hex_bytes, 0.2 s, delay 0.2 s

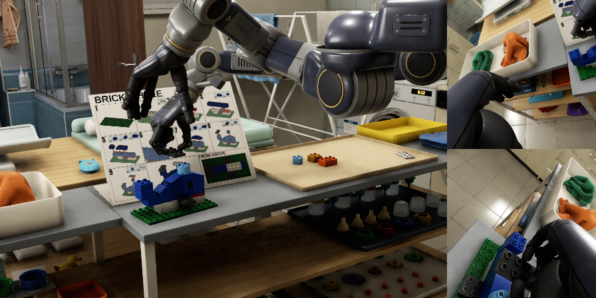R -131 342 1288, 3 100 1, -83 3 -56, 16, tips 17 25 107, 17 67 108, 6 45 63, -10 43 56, -22 42 50. L -114 195 1021, 0 100 0, 82 0 -58, 96, tips 15 12 123, 21 -106 124, 4 -106 125, -13 -107 122, -28 -104 102. Base. Camera 487, -1 25 97, 100 3 0

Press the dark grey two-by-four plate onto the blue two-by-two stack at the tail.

7EB94B8D28008007C4FE28008008008008008008008008008008008008008008007FA8008027FD806800000800800800800800800800800800800800800800800800800800800
